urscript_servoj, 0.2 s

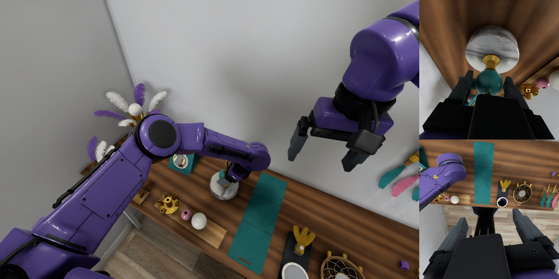R joints 150 39 60 110 100 108 -157, 401 -138 447, 0 0 -100, 0 -100 0, 94. L joints 98 -5 47 67 -54 -92 -8, 540 59 92, 11 46 -88, -97 24 0, 65. Torso joints 824. Base. Camera 128 20 741, 66 17 -73, 24 -97 0
servoj([2.6170, 0.6853, 1.0447, 1.9147, 1.7499, 1.8867, -2.7394]) # right
rq_move(0) # right
servoj([1.7042, -0.0956, 0.8282, 1.1769, -0.9424, -1.5990, -0.1333]) # left
rq_move(78) # left
set_torso([0.824])
set_base([0.000, 0.000, 0.0000])

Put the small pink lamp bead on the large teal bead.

servoj([2.6180, 0.6870, 1.0445, 1.9163, 1.7497, 1.8868, -2.7392]) # right
servoj([1.7703, -0.1162, 0.8529, 1.1992, -0.8686, -1.6520, -0.1100]) # left
rq_move(103) # left
set_base([0.000, 0.000, 0.0001])
